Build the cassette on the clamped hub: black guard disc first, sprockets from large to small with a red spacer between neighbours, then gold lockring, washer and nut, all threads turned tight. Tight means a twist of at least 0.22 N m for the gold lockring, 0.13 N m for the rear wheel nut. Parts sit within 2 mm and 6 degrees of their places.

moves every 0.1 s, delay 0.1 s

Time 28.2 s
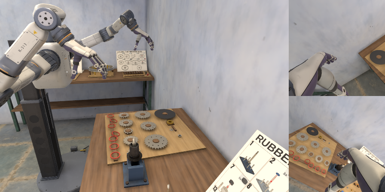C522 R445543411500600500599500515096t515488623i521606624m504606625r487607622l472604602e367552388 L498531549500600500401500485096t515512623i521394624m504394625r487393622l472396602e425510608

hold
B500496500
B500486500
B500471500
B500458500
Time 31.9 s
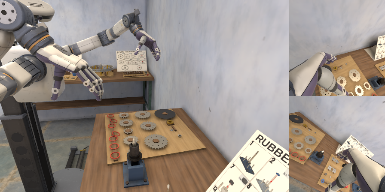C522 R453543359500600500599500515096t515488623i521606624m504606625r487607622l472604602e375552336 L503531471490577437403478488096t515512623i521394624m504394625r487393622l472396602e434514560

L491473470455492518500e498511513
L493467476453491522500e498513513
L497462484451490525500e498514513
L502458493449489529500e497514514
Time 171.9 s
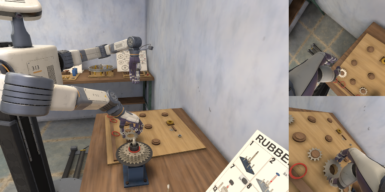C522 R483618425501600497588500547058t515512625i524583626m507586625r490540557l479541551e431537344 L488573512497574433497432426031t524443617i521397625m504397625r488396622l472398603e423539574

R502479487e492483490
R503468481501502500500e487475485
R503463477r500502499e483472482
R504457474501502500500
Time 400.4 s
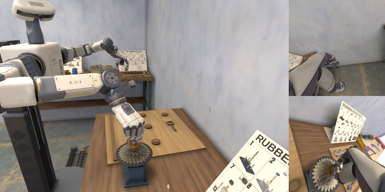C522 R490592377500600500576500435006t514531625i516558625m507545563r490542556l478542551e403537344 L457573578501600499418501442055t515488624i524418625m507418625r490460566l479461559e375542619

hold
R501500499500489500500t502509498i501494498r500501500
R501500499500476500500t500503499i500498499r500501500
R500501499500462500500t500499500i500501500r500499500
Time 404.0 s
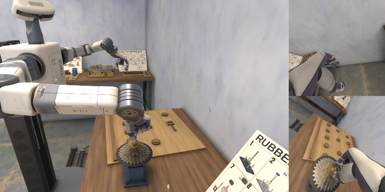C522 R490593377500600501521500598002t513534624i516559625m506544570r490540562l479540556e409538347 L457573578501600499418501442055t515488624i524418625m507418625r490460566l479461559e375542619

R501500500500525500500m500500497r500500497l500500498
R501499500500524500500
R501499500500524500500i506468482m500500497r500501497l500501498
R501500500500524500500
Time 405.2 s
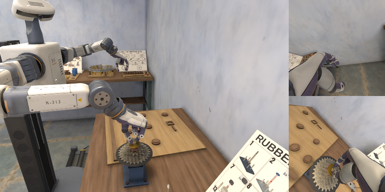C522 R490593377500600501594500535003t512533624i517558625m506544563r490542556l478542551e391540340 L457573578501600499418501442055t515488624i524418625m507418625r490460566l479461559e375542619

R501500499500524501500t511538481
R502500499500525501500
R502500499500525500500
R501500499500525500500
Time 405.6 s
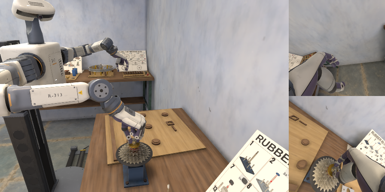C522 R490593377500600501600500502003t511533624i517558625m506545563r490543555l478542551e391540340 L457573578501600499418501442055t515488624i524418625m507418625r490460566l479461559e375542619

R501500499499524501500
R501500499499525501500t514538481i506469483
R501500498499524501500
R501500498500519500500
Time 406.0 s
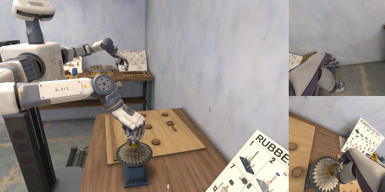C522 R490593378500600501595500470003t509534624i517558625m506545563r490543555l478542551e394540341 L457573578501600499418501442055t515488624i524418625m507418625r490460566l479461559e375542619

R501500498500513500500t516538481
R500500500500497500500t517538480i506470484
hold
hold
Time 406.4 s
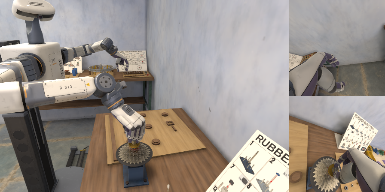C522 R490593378501600501593500462003t510534624i516558625m506545563r490543555l478542551e397540342 L457573578501600499418501442055t515488624i524418625m507418625r490460566l479461559e375542619

Rt517538480
hold
R501500499500502501500
R500500499499508501500t518539480
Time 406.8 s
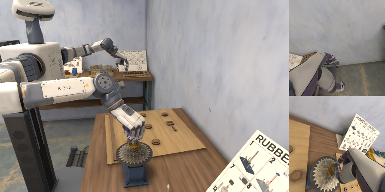C522 R490593377500600501593500464003t511534624i517558625m506545563r490543555l478542551e396540342 L457573578501600499418501442055t515488624i524418625m507418625r490460566l479461559e375542619

R500500499498513501500
R500500499498516501500
R500500499499516501500
R500500499500511500500
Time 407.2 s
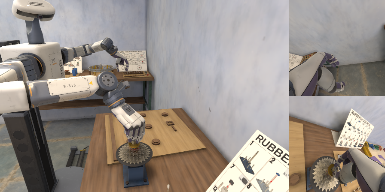C522 R490593377500600500586500449003t511534624i517558625m506545563r490543555l478542551e399540343 L457573578501600499418501442055t515488624i524418625m507418625r490460566l479461559e375542619

Rt519539479
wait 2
Rt514528488i503477489
Rt505509498i501493498
Rt500499500i500501500
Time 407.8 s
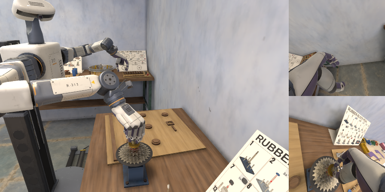C522 R490593377500600500583500444003t511534624i518558625m506545563r490543555l478542551e401539343 L457573578501600499418501442055t515488624i524418625m507418625r490460566l479461559e375542619

Rt500497500i499503500
Rt501494500i499506500
Rt504492500i498510500m500499505r500499502l500499501
Rt505493500i498509500m500500506r500498506l501498505
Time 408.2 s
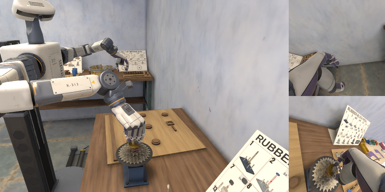C522 R490592377500600500582500443010t510529624i517563625m506545563r490543555l478542551e401539343 L457573578501600499418501442055t515488624i524418625m507418625r490460566l479461559e375542619

Rt503497500i498503500m500500506r500498505l500498504
Rt502501500m500500506r500498507l501498506
Rm500499504
Rm500499504r500499505l501499504
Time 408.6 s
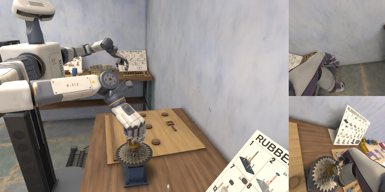C522 R490593377500600500582500443017t514525624i515568625m507544571r490540562l478539556e401539343 L457573578501600499418501442055t515488624i524418625m507418625r490460566l479461559e375542619

Rm500500502r500500502
Rm500500502
hold
Rr500500501
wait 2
R500496500t500492500i500508500
R500491500t500484500i500516500
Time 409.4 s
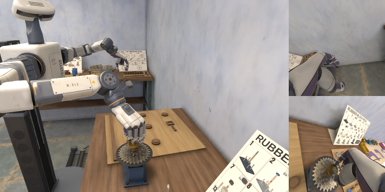C522 R490593377500600500582500443015t515526624i515568625m507543574r490540566l479539559e401539343 L457573578501600499418501442055t515488624i524418625m507418625r490460566l479461559e375542619

R500482500
R500475500
R500464500
R500456500i500501500
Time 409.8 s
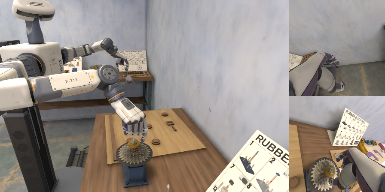C522 R490586377500600500582500443038t515511624i515583625m507543574r490540566l479539559e401539343 L457573578501600499418501442055t515488624i524418625m507418625r490460566l479461559e375542619

R501450500
R501451500e505486503
R500460501
R500470501
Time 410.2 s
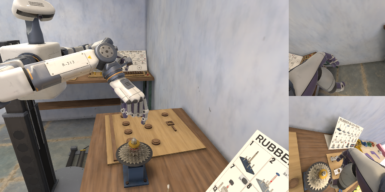C522 R490568377500600500582500443039t515509624i515584625m507543574r490540566l479539559e402535344 L457573578501600499418501442055t515488624i524418625m507418625r490460566l479461559e375542619

R500484500
hold
hold
hold
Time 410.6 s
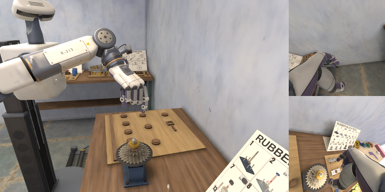C522 R490560377500600500582500443039t515509624i515584625m507543574r490540566l479539559e403532345 L457573578501600499418501442055t515488624i524418625m507418625r490460566l479461559e375542619

hold
hold
hold
hold
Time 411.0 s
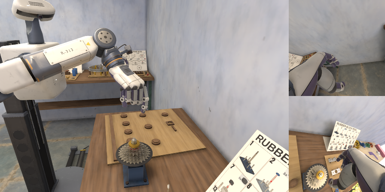C522 R490560377500600500582500443039t515509624i515584625m507543574r490540566l479539559e404532345 L457573578501600499418501442055t515488624i524418625m507418625r490460566l479461559e375542619

hold
hold
hold
hold
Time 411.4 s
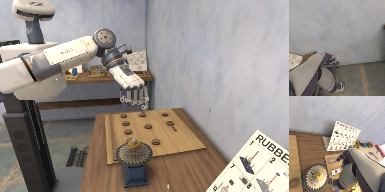C522 R490560377500600500582500443039t515509624i515584625m507543574r490540566l479539559e404532345 L457573578501600499418501442055t515488624i524418625m507418625r490460566l479461559e375542619

done
